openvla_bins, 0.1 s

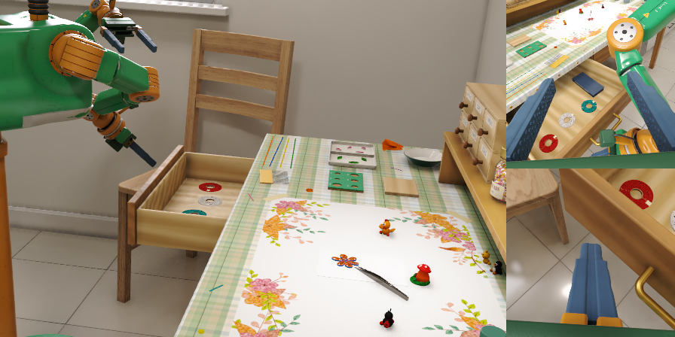R -277 -19 1766, 56 59 58, 52 30 -80, 0. L -297 -308 1667, 54 58 -61, -80 13 -58, 80. Camera 643, 6 -94 -33

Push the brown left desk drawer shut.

131 130 128 128 126 128 0 128 128 128 128 128 128 255
